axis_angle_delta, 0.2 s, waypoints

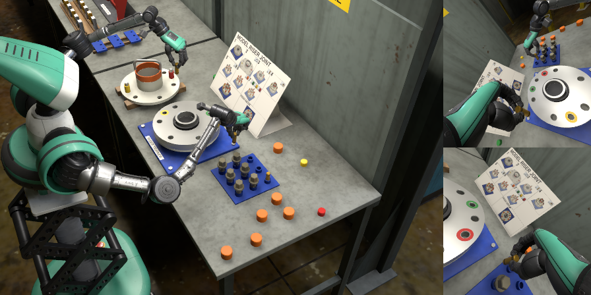R 666 -138 969, 5 2 -100, 88 47 6, 7, tips 16 32 124, 23 54 125, 7 55 126, -10 41 58, -21 40 52. L 586 203 1115, 0 1 -100, -65 76 1, 7, tips 15 -35 124, 24 -57 125, 6 -57 125, -10 -43 56, -22 -42 51. Base. Camera -23 -1310 2220, 34 63 -70, 88 -48 -1

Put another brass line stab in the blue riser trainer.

right position: -4.2 9.1 1.0; rotation: -0.10 0.31 -0.95 2.7; gripper: 0.0; thumb: 0.0 1.6 -0.5; index: -0.1 -0.6 -0.2; middle: -0.1 -1.0 -0.5; ring: 0.0 0.0 -0.1; little: 0.0 0.0 0.0
left position: 0.1 0.0 0.1; rotation: -0.33 0.41 0.85 0.2; gripper: 0.0; thumb: 0.1 -1.8 -0.7; index: -0.2 0.9 -0.4; middle: 0.0 0.9 -0.4; ring: 0.0 0.1 0.0; little: 0.1 0.2 0.1
base: -0.1 0.0 0.0
